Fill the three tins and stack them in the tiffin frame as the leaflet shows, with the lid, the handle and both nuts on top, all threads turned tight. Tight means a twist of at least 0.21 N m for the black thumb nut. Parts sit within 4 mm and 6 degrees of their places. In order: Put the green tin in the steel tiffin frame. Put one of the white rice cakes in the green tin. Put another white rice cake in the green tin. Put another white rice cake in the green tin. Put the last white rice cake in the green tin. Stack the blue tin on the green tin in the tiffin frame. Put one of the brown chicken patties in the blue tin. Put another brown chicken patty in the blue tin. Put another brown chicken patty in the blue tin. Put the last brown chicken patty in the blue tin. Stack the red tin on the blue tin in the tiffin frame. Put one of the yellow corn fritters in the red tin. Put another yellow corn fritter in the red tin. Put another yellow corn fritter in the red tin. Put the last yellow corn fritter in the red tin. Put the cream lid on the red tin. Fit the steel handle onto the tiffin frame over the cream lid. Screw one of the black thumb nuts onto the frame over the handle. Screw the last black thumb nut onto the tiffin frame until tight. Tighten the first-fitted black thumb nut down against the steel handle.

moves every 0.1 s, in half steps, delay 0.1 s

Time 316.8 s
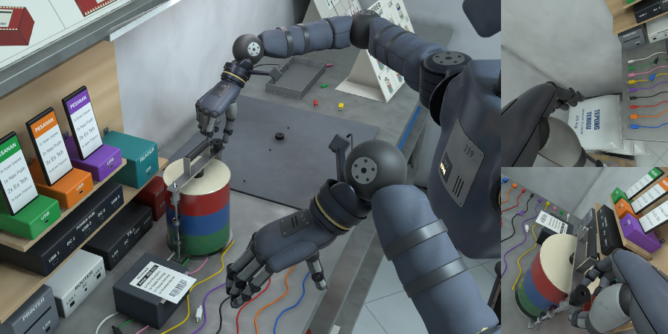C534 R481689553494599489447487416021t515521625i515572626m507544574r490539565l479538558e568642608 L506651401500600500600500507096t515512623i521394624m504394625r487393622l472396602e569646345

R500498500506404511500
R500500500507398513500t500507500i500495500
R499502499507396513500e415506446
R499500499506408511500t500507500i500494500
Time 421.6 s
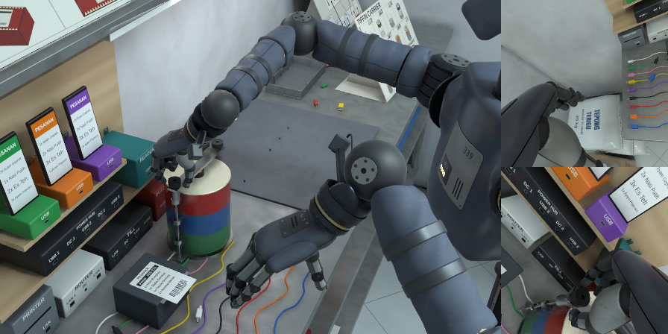C534 R459689514502599514401500517021t515521624i516572626m506544574r490540566l479539559e527629571 L506651401500600500600500507096t515512623i521394624m504394625r487393622l472396602e569646346

R500500500499488499500
hold
hold
Rt500505500i499495500
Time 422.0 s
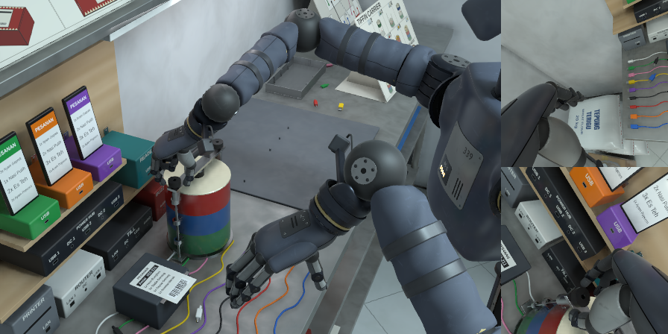C534 R459689514502599514400501508021t515521624i516572626m506544574r490540566l479539559e528628572 L506651400500600500600500507096t515512623i521394624m504394625r487393622l472396602e569646346

hold
Rt500505500i500494500
Rt500505500i500494500
Rt500504500i500494500
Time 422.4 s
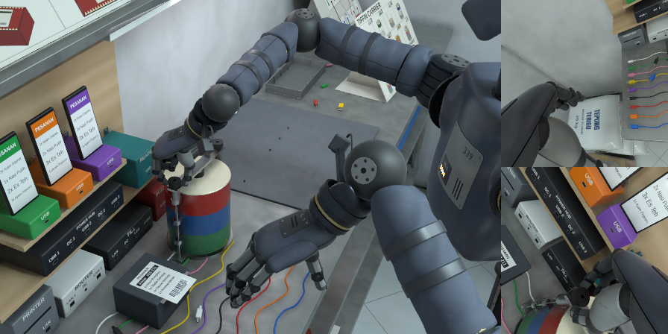C534 R459689514502599514400501508013t515527625i515566626m506544574r490540566l479539559e528628572 L506651401500600500600500507096t515512623i521394624m504394625r487393622l472396602e569646346

Rt501505499i501493498
Rt502518494i503481493m500500498r500500498l500501498
Rt504530488i506470486m500500497r500500497l501500497
R501500499500508500500t504534485i507467484m500500497l501501497
R501498499500522503500t504534485i507467484m500500497r500500497l501501497
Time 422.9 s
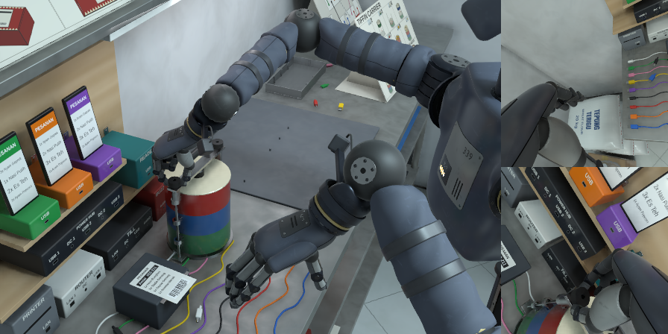C534 R459689514503599514401501510010t515529624i515563625m506544571r490540563l479539557e527628572 L506651401500600500600500507096t515512623i521394624m504394625r487393622l472396602e569646346

R501498499500542506500m500500497r500500497
R500498500503562508500m500500497r500500497l500500498
R501498501503556508500t508533486m500500497r500500497l500500498
R503498503501530504500t511534486m500500497l500500498
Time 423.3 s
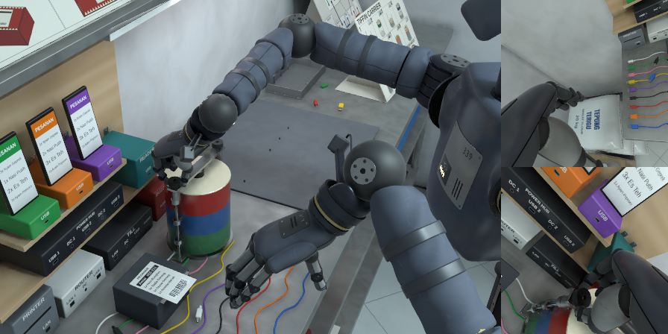C534 R458689514502599514411496545009t507530623i516563625m506544568r490540560l479540554e523629564 L506652400500600500600500507096t515512623i521394624m504394625r487393622l472396602e569646346

Rt515534486m500500497r500501497l500501498
hold
Rt517534486i506468485m500500497l500501499
R504498501501506501500m500501498r499501499l500501499
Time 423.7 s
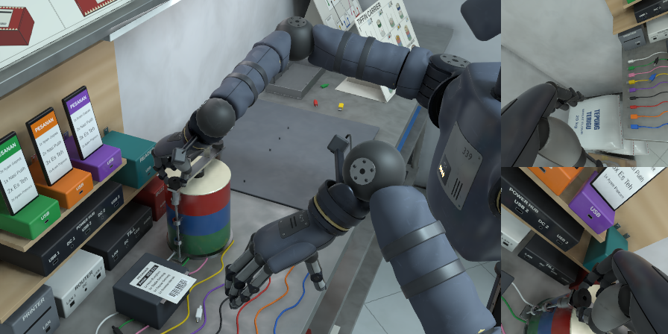C534 R458689514502599513412495548009t507529623i516563625m507544564r491541557l479541552e523629563 L506651400500600500600500507096t515512623i521394624m504394625r487393622l472396602e569646346

R504498501501516501500e496494487
R503498503501524501500t518534485r499501499
R504498501501526501500
R504498501500522503500
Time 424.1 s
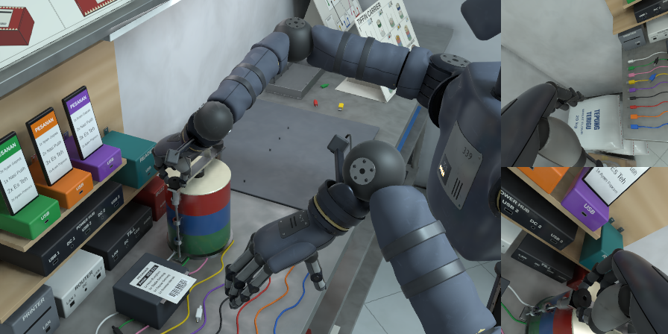C534 R458689514502599514420494560009t506529623i516562625m507545563r490542556l478542551e522629559 L506652400500600500600500507096t515512623i521394624m504394625r487393622l472396602e569646346

Rt520535485i505469485r500501499
Rt511518495i502483494r500501500
Rt500499500i499500500r500499500
R504498501t500498500i499501500r500499500
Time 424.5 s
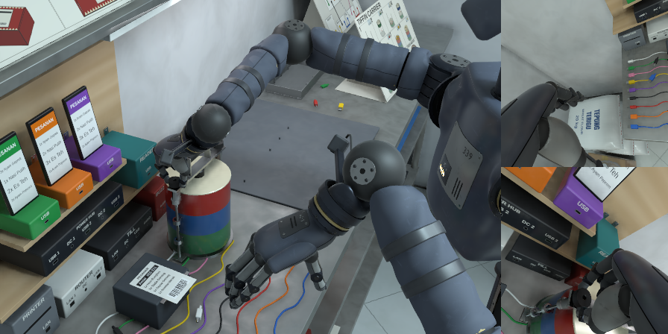C534 R458689514502599513423493564010t506529623i517563625m507545563r490542556l478542551e521629559 L506651401500600500600500507096t515512623i521394624m504394625r487393622l472396602e569646346

Rt500497500i499503500
Rt501497500i500503500
Rt503493500i500506499m500499503r500499502l500499501
Rt505494501i499507500m500499507r500499504l500500503
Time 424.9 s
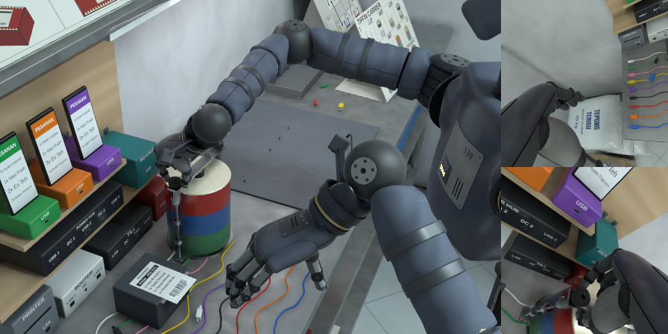C534 R459689514502599513424493564017t507524623i516568625m507545564r490541557l478542551e521629559 L506651401500600500600500507096t515512623i521394624m504394625r487393622l472396602e569646346

Rt507497501i499504500m500498507r500499507l500499504
Rm500500506
Rt504501500m500500504l501497504
Rm500500503r500500502l501498503
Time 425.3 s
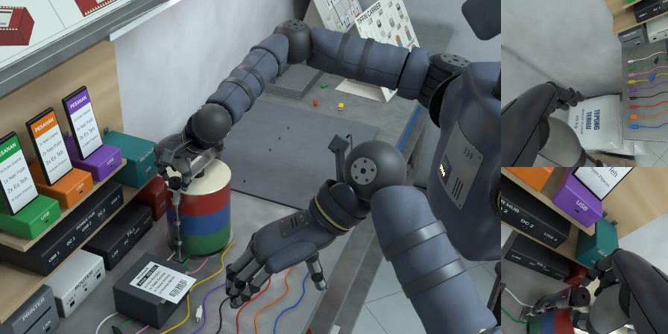C534 R459689514502599513423493564022t514521624i515573625m507544572r490540563l478540556e521629558 L506651400500600500600500507096t515512623i521394624m504394625r487393622l472396602e569646346

Rr500500502l501499503
Rm500500501r500500502
Rl500500502
Rl500500501
R500500500501492499500
R501500501500478497500
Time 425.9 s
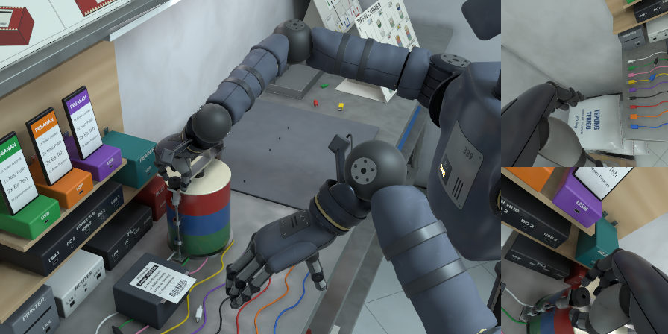C534 R459689514502599514423493563021t515522624i515573625m507543574r490540566l479539560e521629559 L506651400500600500600500507096t515512623i521394624m504394625r487393622l472396602e569646346

R501500501499454493500
R500500503497426489500e530492564
R500500503496408487500
R501498501497402486500
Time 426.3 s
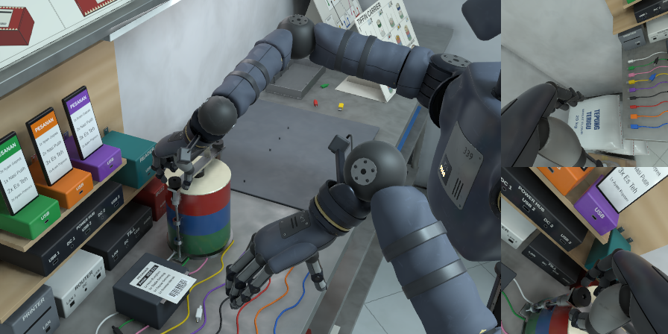C534 R459689514503599514403499526021t515522624i515573625m507543574r490540566l479539560e527628570 L506651400500600500600500507096t515512623i521394624m504394625r487393622l472396602e569646346

R500498500497416489500e528506548
R499498499496440493500
R499498499497466497500
R500500500499486499500
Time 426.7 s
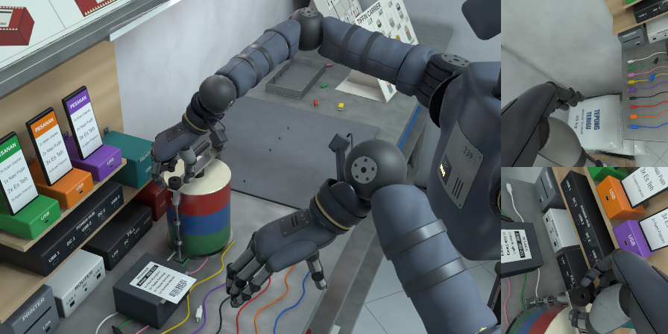C534 R459689514503599514404507472021t515522624i515573625m507543574r490540566l479539560e531630578 L506651401500600500600500507096t515512623i521394624m504394625r487393622l472396602e569646346

R500500500
hold
Rt500504500i499495500
hold
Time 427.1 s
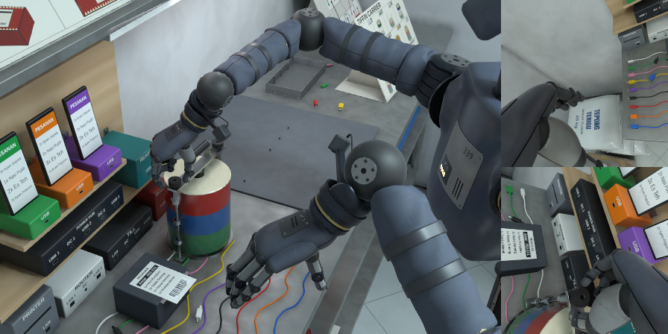C534 R459689514503599514405507468021t515522624i515572625m507543574r490540566l479539560e531630578 L506651401500600500600500507096t515512623i521394624m504394625r487393622l472396602e569646346

Rt500504500i500495500
Rt500503500i500494500
Rt500503500i500494500
Rt500499500i500499500
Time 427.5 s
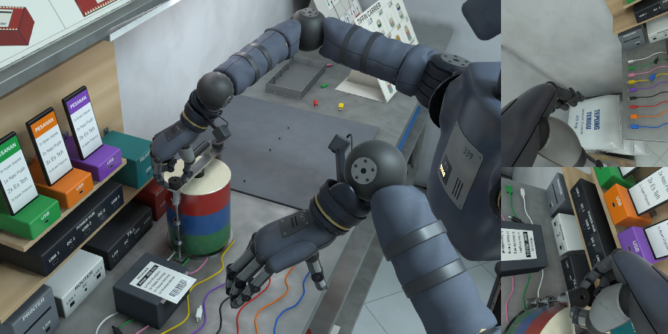C534 R459689514503599514405507468014t515526624i515566626m507543574r490540566l479539560e531630578 L506651401500600500600500507096t515512623i521394624m504394625r487393622l472396602e569646346

Rt501512497i502487496m500500499r500500499l500500499
Rt503525492i505475490m500500497r500500497l501500497
Rt504534486i506467484
Ri505468485m500500497r500500497l501501497
R501500499501508501500m500500497r500500497l501500497
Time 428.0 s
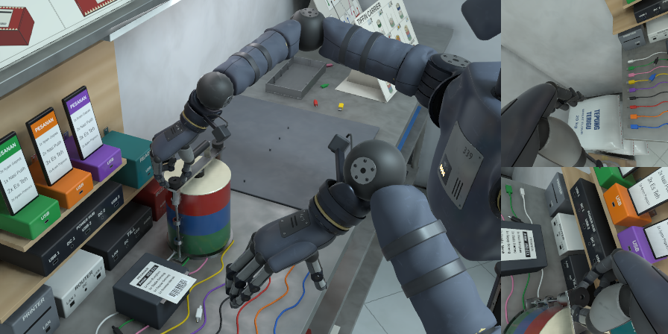C534 R459689514503599514405507468010t514528624i517564625m507544571r490540563l479539556e531630578 L506651401500600500600500507096t515512623i521394624m504394625r487393622l472396602e569646346

R501500499500524503500t505532487m500500497l500500498
R501500501500542506500m500500497r500500497l500500498
R501500501503562508500e480486466
R501500501503556508500t510533486m500500497r500501497l500501498
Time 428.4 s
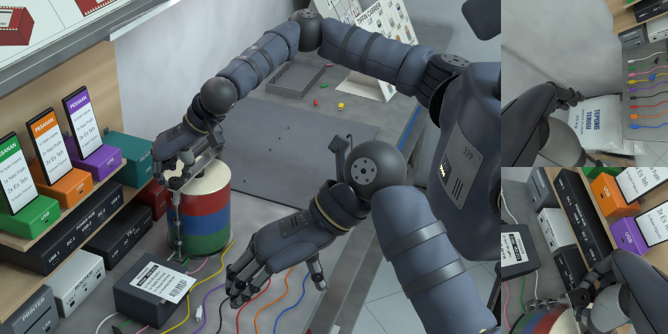C534 R459689515503599514400503498009t510529623i516563625m507544567r490540559l479539554e529629574 L506651401500600500600500507096t515512623i521394624m504394625r487393622l472396602e569646346

R503498497501528504500
R503498497500508500500t513532487m500500497l500501498
hold
Rt514532487m500501498r500501499l500501499
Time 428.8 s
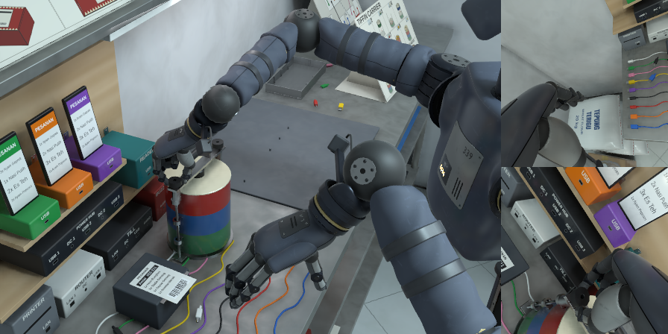C534 R459689515502599514401501511008t509530623i516563625m507544564r490540557l478541551e528628572 L506651401500600500600500507096t515512623i521394624m504394625r487393622l472396602e569646346

R501498496500506500500
R501498496501516501500
R503498494500522503500t515532486i505470486r499502499
R503500494500524503500
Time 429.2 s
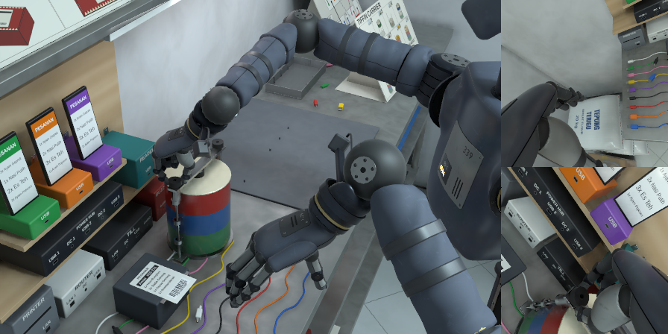C534 R459689515502599513402500521009t509529623i516563625m507545562r490542556l478541551e527628570 L506651401500600500600500507096t515512623i521394624m504394625r487393622l472396602e569646346

R501498496501520501500
R500498497501510501500t516532486
Rt508517495i502484495
Rt499500500i500501500
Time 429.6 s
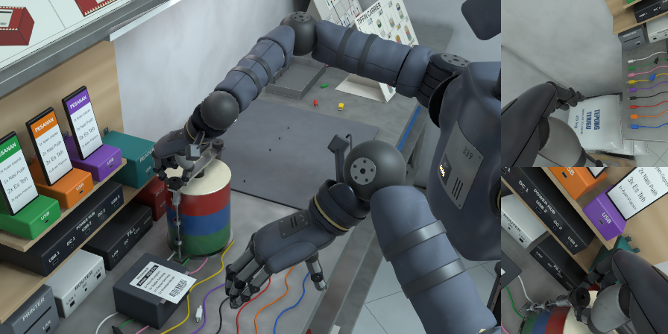C534 R459689514502599514404498529010t510529623i516563625m507545562r490543556l478541551e525628568 L506651401500600500600500507096t515512623i521394624m504394625r487393622l472396602e569646346

Rt499499500i500501500
R501500499t500498500i500502500
Rt501497500i500503500
Rt503493500i500506500m500499503r500499502l500499501
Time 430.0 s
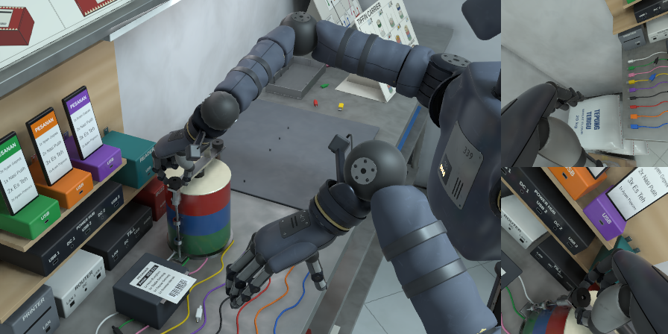C534 R459689514502599514404498529014t508526623i516567625m507545562r490543556l478541551e525628568 L506651400500600500600500507096t515512623i521394624m504394625r487393622l472396602e569646346

Rt504495501i500506500m500499506r500500504l501497503
Rt505497501i500503500r500499503l501498505
Rm500500506r500498506
Rm499500506
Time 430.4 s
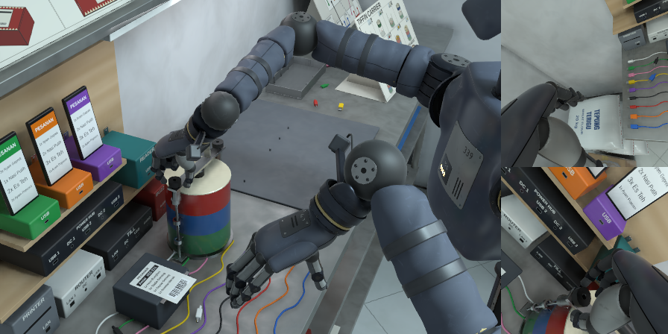C534 R459689514502599514404498529021t514521624i515572625m507543569r490541561l479539555e525628568 L506651401500600500600500507096t515512623i521394624m504394625r487393622l472396602e569646346

Rr500501503l500500502
Rt501501500m500500503r500500502
Rr500500502l500500502
hold
Rr500500501l501500502
R501498501500492497500
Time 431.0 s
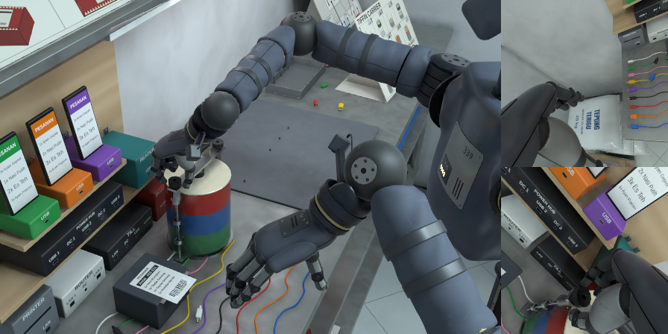C534 R459689514502599514404498529020t515522624i516572625m506543574r490541565l478539558e525628568 L506651401500600500600500507096t515512623i521394624m504394625r487393622l472396602e569646346

R500498503500478497500
R500500503500456494500
R501502501499430490500e524498541
R501500501496428490500
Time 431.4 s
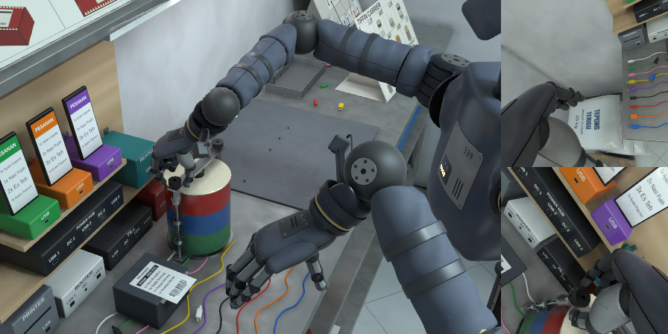C534 R459689514503599515400502505020t515522624i516572625m507543574r490541566l479539559e529628574 L506651400500600500600500507096t515512623i521394624m504394625r487393622l472396602e569646346

R499498501496446493500
R500500500499466496500
R499498499
hold
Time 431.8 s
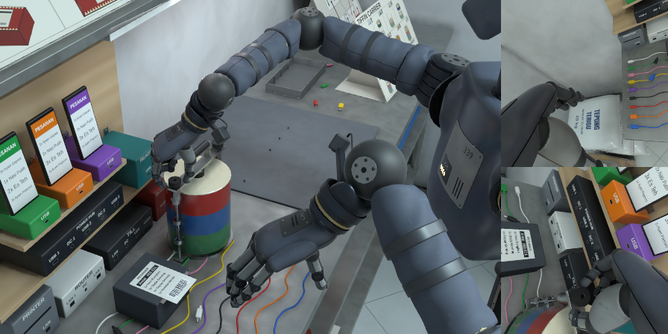C534 R459689514502599514405507469020t515522624i516572625m507543574r490541566l479539559e531629578 L506651401500600500600500507096t515512623i521394624m504394625r487393622l472396602e569646346

hold
Rt500505500i499496500
hold
Rt500505500i500496500
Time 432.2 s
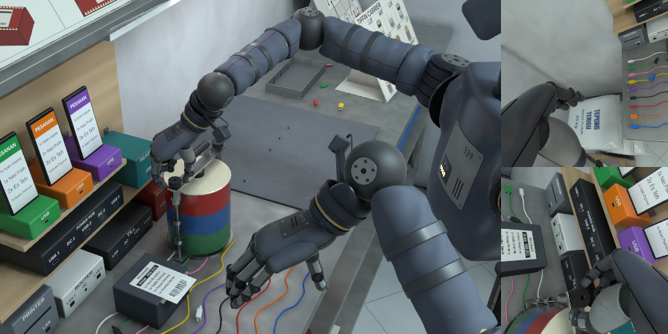C534 R459689514502599514405507469017t515524624i515570625m507543574r490541566l479539559e531629578 L506651401500600500600500507096t515512623i521394624m504394625r487393622l472396602e569646346

Rt500501500i500495500
Rt500499500i500495500
Ri500498500
Rt501514497i502488497m500500499r500500499l500500499
Rt503527492i504476491m500500497r500500497l500500498
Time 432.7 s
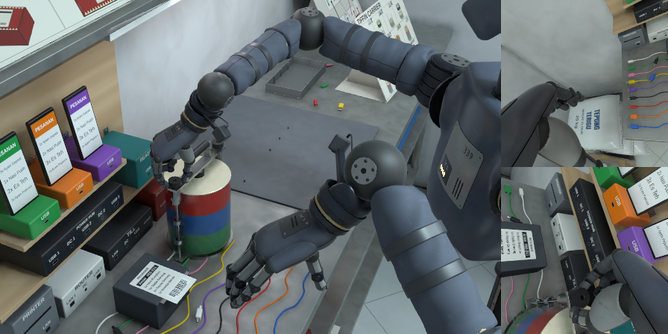C534 R459689514502599514405507469014t515525625i515566626m507543574r490541566l479539559e531629578 L506651400500600500600500507096t515512623i521394624m504394625r487393622l472396602e569646346

Rt504536486i506468485l501500497
Rt504534486m500500497r500500497
R500500500500508500500t505535485i506467484m500500497r500500497l501501497
R501500501500522503500m500500497
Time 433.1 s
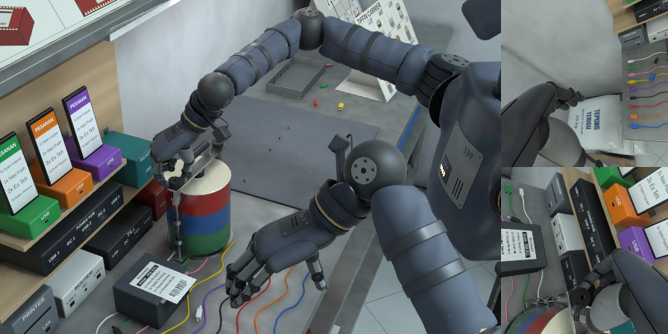C534 R459689514502599514405507470010t513528624i515564625m507543571r490541562l479539556e531629578 L506651400500600500600500507096t515512623i521394624m504394625r487393622l472396602e569646346

R501500501500542506500m500500497r500500497l500500498
R500500500501562507500t508534485m500500497l500500498
R500500500503558508500i504467485m500500497r500501497l500500498e480492466
R503500497501530504500
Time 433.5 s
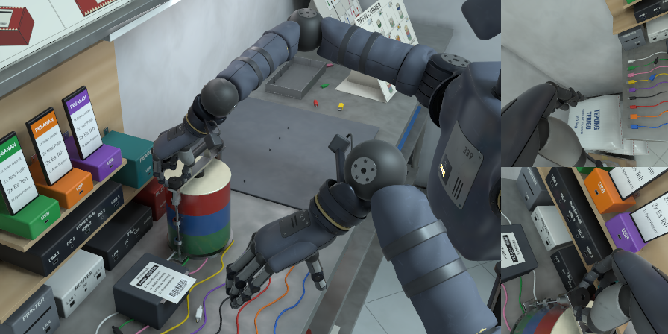C534 R459689514503599513400502504009t509530624i517563625m507544567r490540559l479540553e528629573 L506651401500600500600500507096t515512623i521394624m504394625r487393622l472396602e569646346

Rt513533486m500500497r500501498l500501499
hold
R501498499
R500498497501506501500t515533486m500502499r500501499l500501499
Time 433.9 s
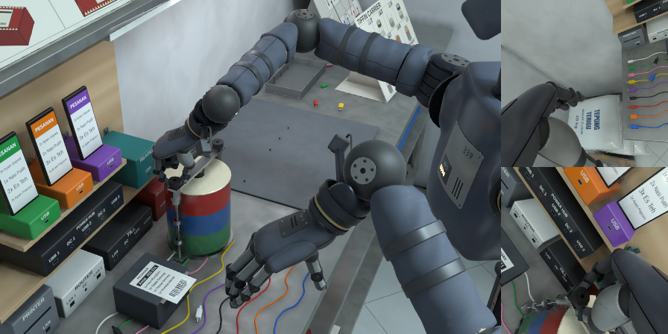C534 R459689515502599513401501512008t508530623i517563625m507544563r490542557l478541552e528628572 L506651401500600500600500507096t515512623i521394624m504394625r487393622l472396602e569646346

R501500496501516501500
R501500496501522501500t516534485i505469485l500501499
R501500496500524503500
R501500496500518503500
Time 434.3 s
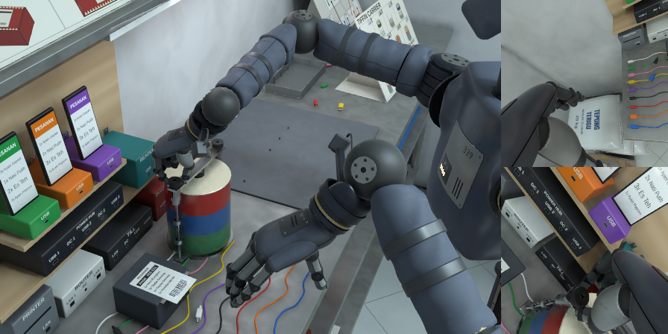C534 R459689514502599514403499523009t509530624i516563625m507545563r490542556l478542551e526628569 L506651401500600500600500507096t515512623i521394624m504394625r487393622l472396602e569646346

R501500499501510501500
R501500499t508518495i502484495
Rt499500500i501500500
Rt499499500i500501500
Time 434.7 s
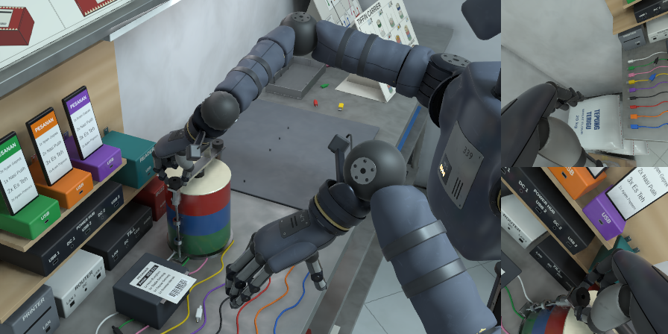C534 R459689514502599514404498529010t509529624i516564625m507545563r490542556l478542551e525628568 L506651401500600500600500507096t515512623i521394624m504394625r487393622l472396602e569646346

Rt500497500i500502500
Rt501497500i500503500
Rt503492500i500507500m500499503r500499502l500499501
Rt504494500i499507500m500499506r500497503l501497503
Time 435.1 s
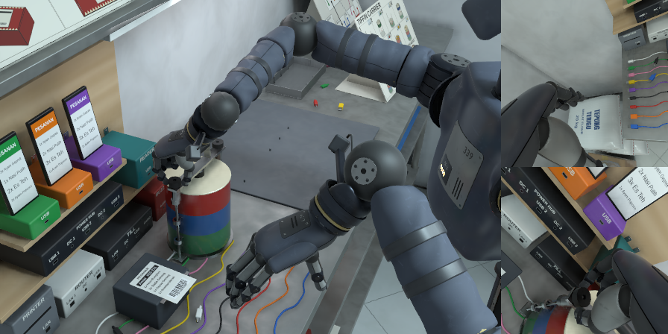C534 R459689514502599514404498529016t509526624i516568626m507545563r490542556l478542551e525628568 L506651400500600500600500507096t515512623i521394624m504394625r487393622l472396602e569646346

Rt504497500i499503500r500499506l500499504
Rt503500501m499500506r500499504l500499503
Rt503501501m499500505r500500503l500501504
Rt502501500m500499505r500500502l501499504
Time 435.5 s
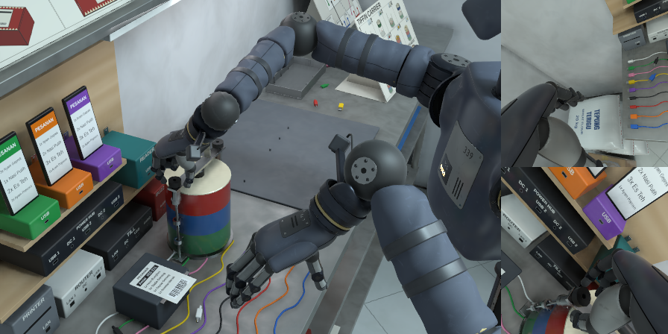C534 R459689514502599514404498530022t513521624i515572626m506544570r490540562l478540555e525628568 L506651400500600500600500507096t515512623i521394624m504394625r487393622l472396602e569646346

Rr500500502l501499504
Rr500500502
Rr500500502
hold
R500494500
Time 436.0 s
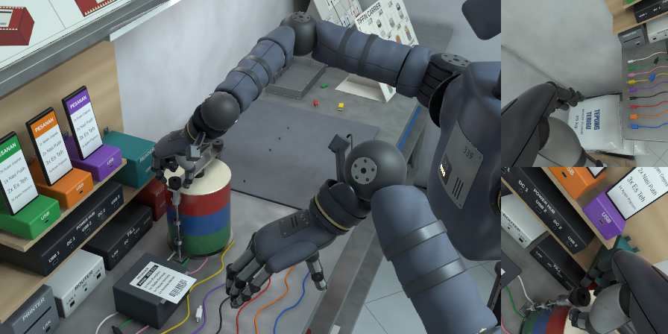C534 R459689514502599514404498530021t515522624i515572626m506543574r490540565l479539560e525628568 L506651401500600500600500507096t515512623i521394624m504394625r487393622l472396602e569646346

R500486500
R501476501e503482500
R501468501
R501452501
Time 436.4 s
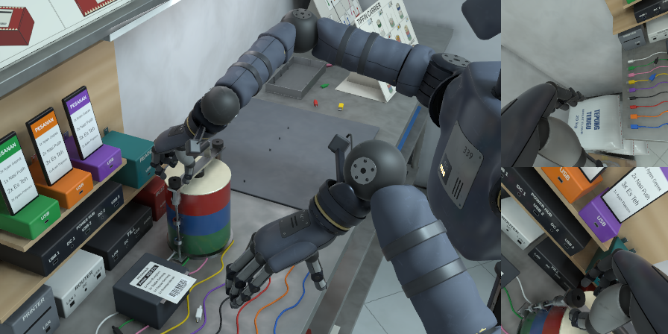C534 R459684514502599514404498530021t515522624i515572626m506543574r490540565l479539560e526625568 L506651401500600500600500507096t515512623i521394624m504394625r487393622l472396602e569646346

R501430501
R511426520496494501500t500498500i500502500
R528438548492486503500
R542460574487480504500i500501500e569496598
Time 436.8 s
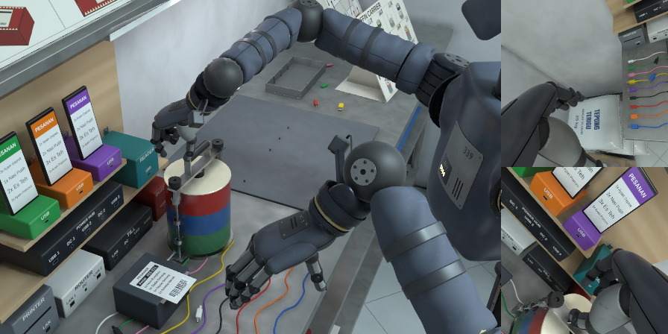C534 R462670518500599511403498525023t515521624i515574626m506543574r490540565l479539560e531621575 L506652400500600500600500507096t515512623i521394624m504394625r487393622l472396602e569646346

R549480589483476506500e589514612
R551494593483476506500e600530609
R551502593483476506500e609540598
R548504585484476504500e610540582
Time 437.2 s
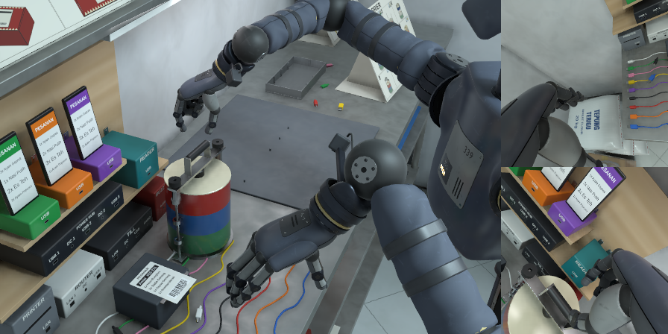C534 R472668538495600498400495507023t515520624i515574626m506543574r490540565l479539560e553626599 L506651401500600500600500507096t515512623i521394624m504394625r487393622l472396602e569646346

R544504578484478504500e606534564
R535506564487482501500e582530543
R524504544492488500500
R511504523496494501500
